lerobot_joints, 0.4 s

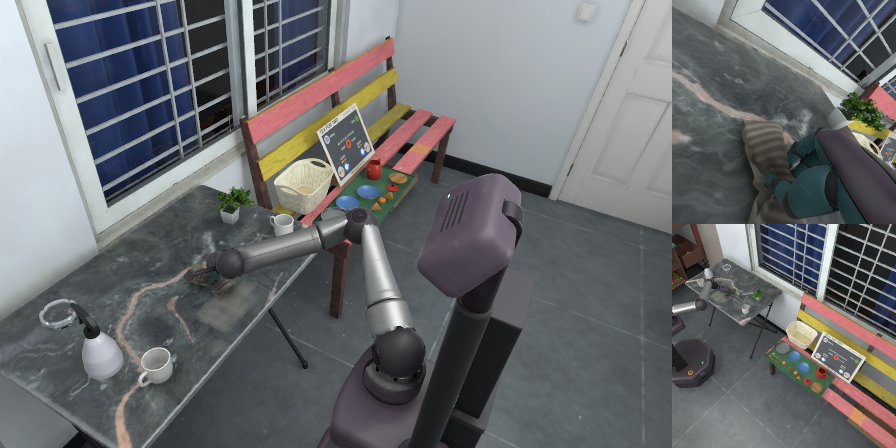R joints 48 74 80 95 -123 74 91, 663 -80 756, 13 -8 -99, 81 -56 16, 0, tips 27 44 121, 20 62 125, 4 46 125, -12 47 122, -27 49 109. Torso joints 503. Base. Camera -65 654 1771, 33 -71 -62, -88 -47 7
{"j1.pos": 47.9, "j2.pos": 74.4, "j3.pos": 79.5, "j4.pos": 94.9, "j5.pos": -122.5, "j6.pos": 73.6, "j7.pos": 90.8, "grip.pos": 0, "thumb_x.pos": 27.3, "thumb_y.pos": 44.0, "thumb_z.pos": 121.0, "index_x.pos": 20.2, "index_y.pos": 61.9, "index_z.pos": 125.1, "middle_x.pos": 3.6, "middle_y.pos": 46.0, "middle_z.pos": 124.9, "ring_x.pos": -12.4, "ring_y.pos": 47.2, "ring_z.pos": 121.8, "little_x.pos": -27.5, "little_y.pos": 49.4, "little_z.pos": 109.4, "t1.pos": 503.1, "forward.pos": 0.0, "left.pos": 0.0, "turn_left.pos": 0.0}

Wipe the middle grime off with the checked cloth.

{"j1.pos": 57.4, "j2.pos": 72.2, "j3.pos": 79.6, "j4.pos": 102.8, "j5.pos": -122.1, "j6.pos": 75.0, "j7.pos": 95.0, "grip.pos": 0, "thumb_x.pos": 20.1, "thumb_y.pos": 68.4, "thumb_z.pos": 107.8, "index_x.pos": 20.1, "index_y.pos": 42.6, "index_z.pos": 117.7, "middle_x.pos": 5.1, "middle_y.pos": 36.7, "middle_z.pos": 119.4, "ring_x.pos": -12.5, "ring_y.pos": 47.3, "ring_z.pos": 121.8, "little_x.pos": -27.5, "little_y.pos": 49.9, "little_z.pos": 109.4, "t1.pos": 503.0, "forward.pos": 0.1, "left.pos": 0.0, "turn_left.pos": 0.0}
